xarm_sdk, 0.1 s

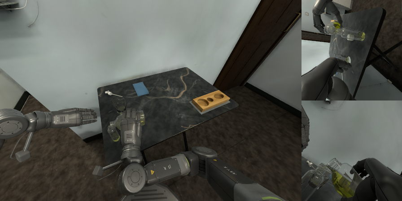R 420 80 115, 81 3 -58, 58 9 81, 62, tips 16 9 124, 21 84 125, 4 86 126, -13 86 122, -28 81 109. L 447 319 81, 56 14 -82, -16 99 6, 96, tips 15 12 123, 21 -106 124, 4 -106 125, -13 -107 122, -28 -104 102. Base. Head -3 37. Camera 163 -2 511, 69 -4 -72, -5 -100 1
right.set_servo_cartesian([420.0, 79.5, 115.2, 125.8, 3.2, 94.7])
right.set_gripper_position(546)
right.move_thumb(15.9, 8.5, 124.3)
right.move_index(20.7, 84.3, 125.3)
right.move_middle(3.9, 86.1, 125.6)
right.move_ring(-12.7, 86.5, 122.0)
right.move_little(-27.7, 81.4, 109.1)
left.set_servo_cartesian([446.8, 319.3, 80.8, 175.9, 34.8, -173.3])
left.set_gripper_position(850)
left.move_thumb(15.0, 12.0, 123.1)
left.move_index(21.1, -105.7, 124.2)
left.move_middle(4.0, -106.2, 125.3)
left.move_ring(-12.6, -106.9, 121.5)
left.move_little(-28.1, -104.4, 102.2)
base.move(0.0, 0.0, 0.0)
head.move(-2.7, 36.5)

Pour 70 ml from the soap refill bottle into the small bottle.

right.set_servo_cartesian([420.0, 79.4, 115.7, 125.7, 3.4, 94.7])
right.set_gripper_position(419)
right.move_thumb(16.4, 36.0, 120.4)
right.move_index(21.0, 69.3, 124.3)
right.move_middle(4.1, 77.2, 124.5)
right.move_ring(-12.5, 83.2, 121.9)
right.move_little(-27.6, 81.2, 109.1)
base.move(-0.1, 0.2, 0.0)
